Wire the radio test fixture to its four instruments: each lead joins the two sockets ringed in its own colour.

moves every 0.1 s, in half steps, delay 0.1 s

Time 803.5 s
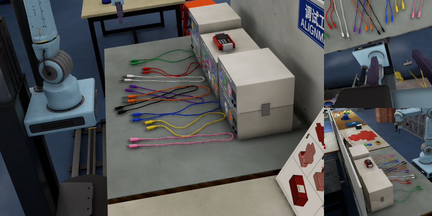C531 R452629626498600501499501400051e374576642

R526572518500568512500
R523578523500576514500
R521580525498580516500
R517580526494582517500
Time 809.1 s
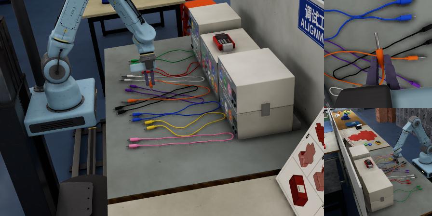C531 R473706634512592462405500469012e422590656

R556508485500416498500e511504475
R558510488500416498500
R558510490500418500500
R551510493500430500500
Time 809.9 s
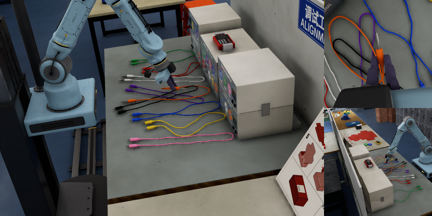C531 R496711630539592493483500401012e431595634

R565518499502452500500e530544395
R574518502502462498500e535554408
R584518505500476498500e542562427
R572514508500488500500e538550457
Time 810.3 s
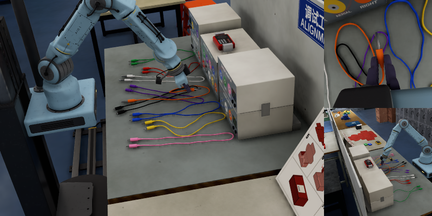C531 R512715631540592505511500401012e438607614

R550506505
R526502503
hold
hold
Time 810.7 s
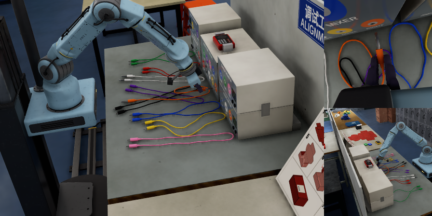C531 R519716632540592506513501401012e442611612

hold
R510500503
R517498506
R520500505
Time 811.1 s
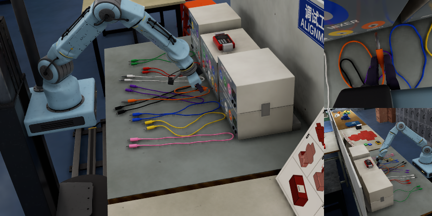C531 R521716632540592506513500401012e443612612

R518500502
R522500503
R524500505
R524500503
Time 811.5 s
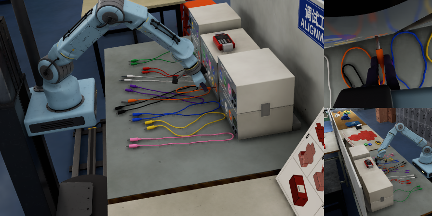C531 R525716633540592506513500401012e445615612

R524500503
R524500503500500498500
R524500503
R526500503
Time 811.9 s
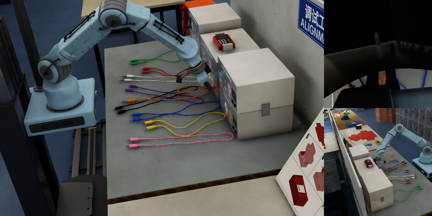C531 R529716633539592505513500401012e448618612

R524500503
R520498503
hold
hold
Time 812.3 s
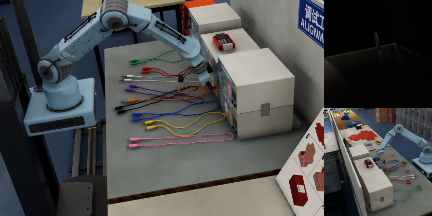C531 R530716633538592505512500401012e448619612

R508498501
R498498500
R496498499
hold
hold
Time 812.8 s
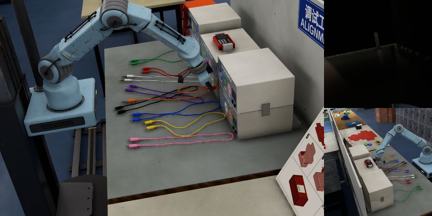C531 R530716633540591506513500401012e448618612

R496498499500500500512
hold
hold
hold
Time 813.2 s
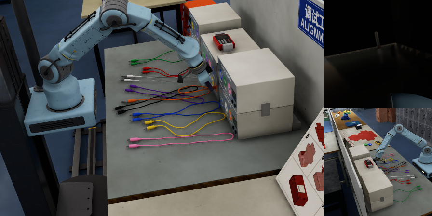C531 R529716634540591506513500401024e447617612

hold
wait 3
R490488499
R474472499
R450462499
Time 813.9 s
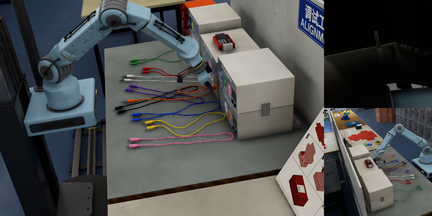C531 R528714633540591506513500401024e445614612

R427458500500498500500
R403460499500490500500
R391464500500480500500e418442477
R399476503500462500500e425468445
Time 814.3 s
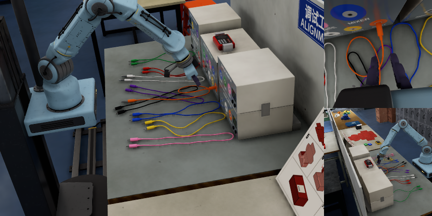C531 R510705633540591508518500402024e430601611

R417486505500446500500
R430492507500436502500
R436492508500428502500
R440494508502422500500
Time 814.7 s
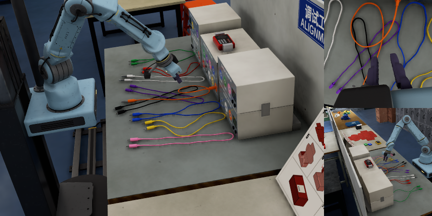C531 R492702634534592522555500417024e418603592

R445496507502420500500
R449498507502418500500e483580403
R449500507502416500500e491580418
R447500505502416500500e498566443
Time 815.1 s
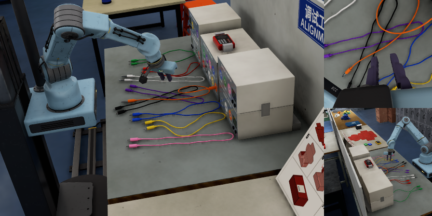C531 R480701636515591538593500464024e413618572

R445502507500416500500e507550467
R443504506500412500500
R445506505500412502500
R445508505500410502500
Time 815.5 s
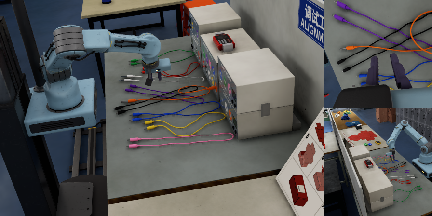C531 R467702637490591539596499527024e416626567

R447514503502410500500
R447518503502410500500e533514512
R451522504500412502500e538508519
R455524502498414502500e539502525
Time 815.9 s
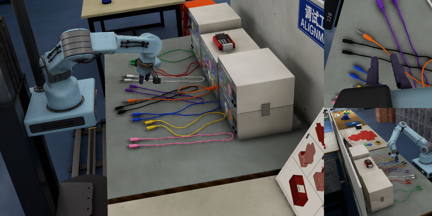C531 R456705638467591524558499582024e422629570

R462528501500418500500
R470532500500428500500
R476534499500450500500
R482534500500472500500
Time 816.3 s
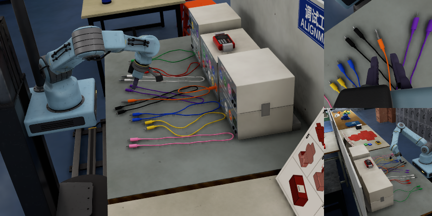C531 R448711638460591502504500600024e430629575

R490524499
R498508500500498500500
R500500500
hold
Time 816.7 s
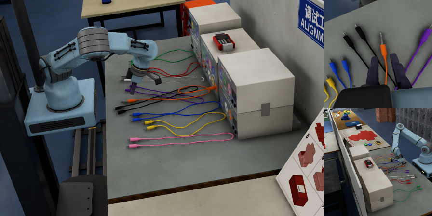C531 R446716638460591498496500600024e431630576

R500502500
R498518502
R495536505e521532497
R497542506
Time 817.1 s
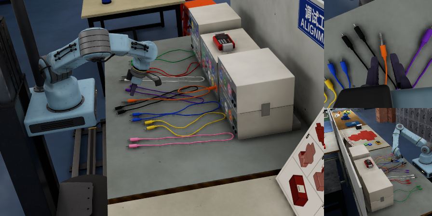C531 R445720639460591498496500600024e433634575

R497540504
R497530504
R499522504500498500500
R500512502
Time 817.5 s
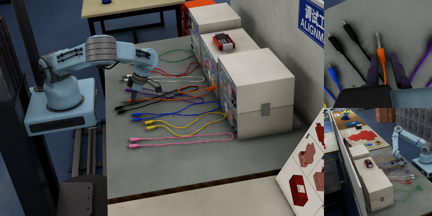C531 R445727640459591498495500600024e437638576

hold
R500500500500500500477
hold
hold
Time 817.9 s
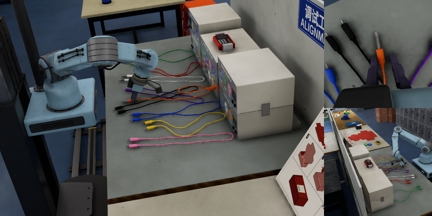C531 R445727640459591498495500600013e437639576

hold
hold
hold
hold
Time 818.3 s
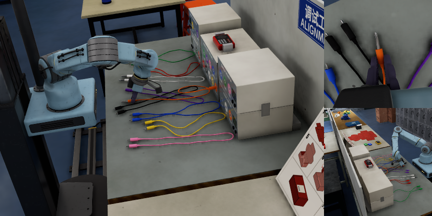C531 R445727640459591498495500600012e437639576

hold
R500482498500502500500
R503460496500508500500e477478493
R510446489500528500500
R519440478500550500500
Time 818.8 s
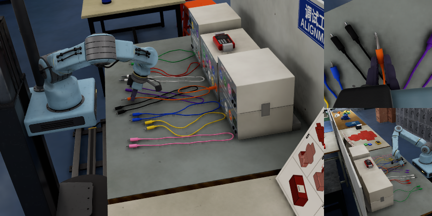C531 R445721639459591500501500600012e432634574

R527446461500568500500
R535456450500578500500e422490451
R544468443500582500500e427502454
R548478440500582500500
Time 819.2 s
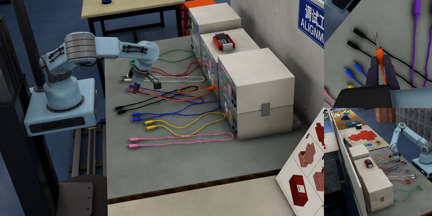C531 R452710630465591521552500586012e416631564

R549484436500582500500
R551490434500582500500
R555494435498584500500e455504478
R557496435498582500500e462504483
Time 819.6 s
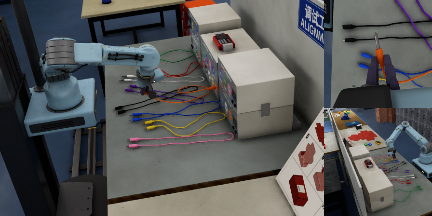C531 R464707616484591538592501538012e404631558

R559498435498582498500e469502488
R559500437498582498500
R561504436500584500500
R563506438500582500500
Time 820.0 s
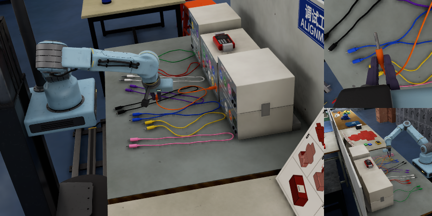C531 R477706601509591539597500476012e399631557

R567510436498584500500
R569512439498584500500e523478521
R574514441498584500500e539480527
R578518444498578500500
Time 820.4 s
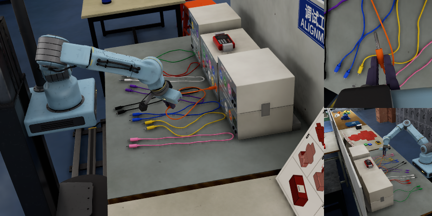C531 R491709587530591527564501423012e404627561

R594522448498572500500
R603526455498560500500
R602526473498540500500
R594522488498522500500
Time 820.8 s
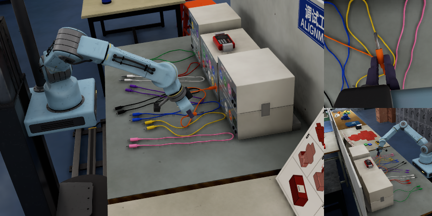C531 R512714576539592509519501402012e421629569

R575514500
R550508507e539532511
R525502507
hold
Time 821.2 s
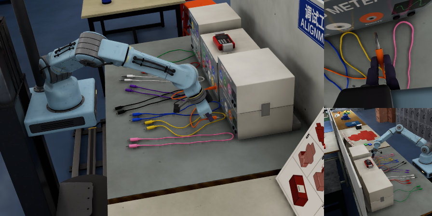C531 R526716576539592505513500401012e431635572

R500502502500500500500
hold
R502500500
R510500501
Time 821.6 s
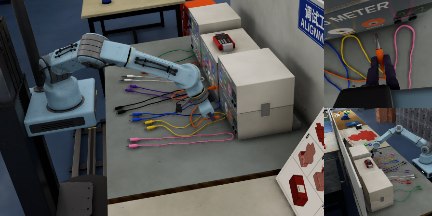C531 R526716576540592505513500401012e431636572

R518502502
R520502503
R518498504
R520498503
